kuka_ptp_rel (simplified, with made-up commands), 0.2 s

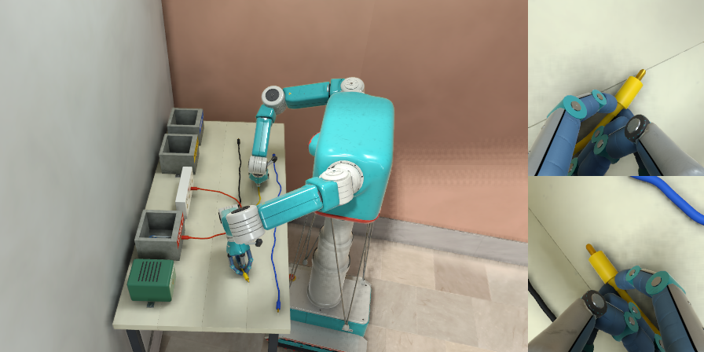R joints 82 13 -102 88 78 -94 -3, 371 -104 13, 8 -54 -84, -13 83 -55, 0, tips 0 24 80, 8 0 122, 0 -6 96, -8 0 122. L joints 75 60 -109 108 84 -82 13, 311 386 13, -35 42 -84, -52 65 55, 0, tips 0 -23 80, 8 0 122, 0 6 96, -9 0 122. Torso joints 487. Base. Camera 59 1332 1373, 15 -72 -67, -97 -23 3

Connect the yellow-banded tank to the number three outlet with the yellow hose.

; hold
